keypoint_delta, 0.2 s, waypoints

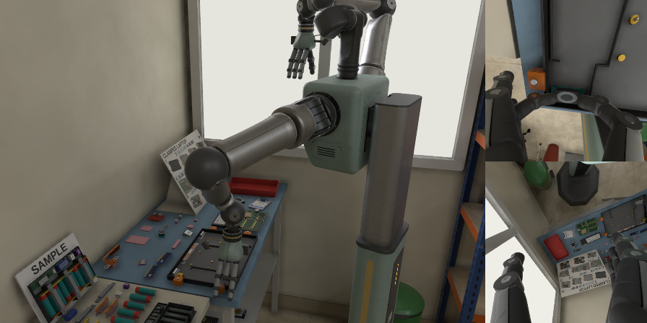R 233 186 1537, 0 100 0, -57 0 -82, 126, tips 0 -75 145, 23 74 147, 0 74 147, -23 74 147. L -36 776 1053, -3 100 -10, 26 10 96, 27, tips 0 24 129, 23 -82 144, 0 -20 131, -23 -85 143. Base. Camera 790, 0 34 94, 100 0 0

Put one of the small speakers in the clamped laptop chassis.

R500500500499500500499501500 L499500500502501504501500495t500502500i500500500m500498500r500501500 B500500500
